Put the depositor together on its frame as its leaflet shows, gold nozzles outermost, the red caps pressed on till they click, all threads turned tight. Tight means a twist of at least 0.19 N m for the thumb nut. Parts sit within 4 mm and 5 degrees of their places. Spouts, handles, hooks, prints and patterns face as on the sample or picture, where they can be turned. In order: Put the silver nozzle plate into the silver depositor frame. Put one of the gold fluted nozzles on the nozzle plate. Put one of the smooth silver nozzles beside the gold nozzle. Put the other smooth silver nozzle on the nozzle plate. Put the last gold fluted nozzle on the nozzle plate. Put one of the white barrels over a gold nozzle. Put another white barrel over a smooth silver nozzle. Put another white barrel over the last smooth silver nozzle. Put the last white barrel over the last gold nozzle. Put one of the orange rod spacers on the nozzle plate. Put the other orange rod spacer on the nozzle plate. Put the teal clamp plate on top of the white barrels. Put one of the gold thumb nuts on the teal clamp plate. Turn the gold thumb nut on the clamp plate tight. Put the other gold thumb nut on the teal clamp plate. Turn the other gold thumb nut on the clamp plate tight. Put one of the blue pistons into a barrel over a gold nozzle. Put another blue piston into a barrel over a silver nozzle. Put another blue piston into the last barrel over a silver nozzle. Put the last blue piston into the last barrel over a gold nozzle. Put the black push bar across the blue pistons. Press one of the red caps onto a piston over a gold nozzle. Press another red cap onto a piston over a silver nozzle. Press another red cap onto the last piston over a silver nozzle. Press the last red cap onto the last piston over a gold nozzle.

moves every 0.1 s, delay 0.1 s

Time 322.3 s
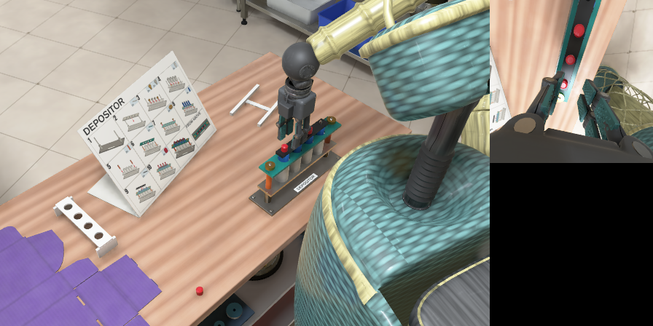C546 R537714483501600500571500430036e637595508

R470511457e446492498
R470513457e444494497
R471515457e443496495
R471515458e443497492
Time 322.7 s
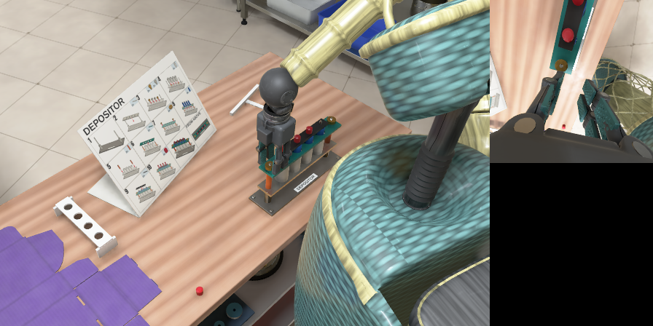C546 R524720465501600500571500430036e613592506

R471515457e442499490
R471516458e442502487
R471517459500500501500e442503485
R471518459e443506483
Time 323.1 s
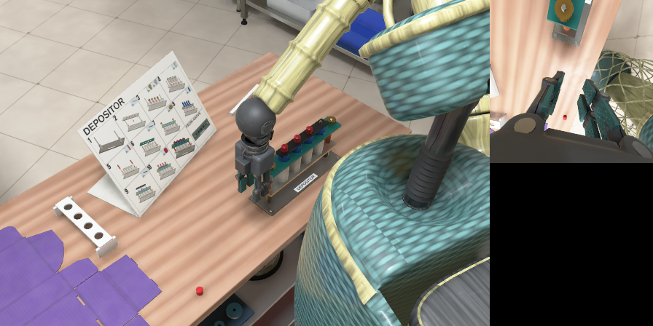C546 R512727447501600501571500430036e586592500

R471518458e444507480
R471519458e445509478
R471520459e447511477
R472522460e449514476
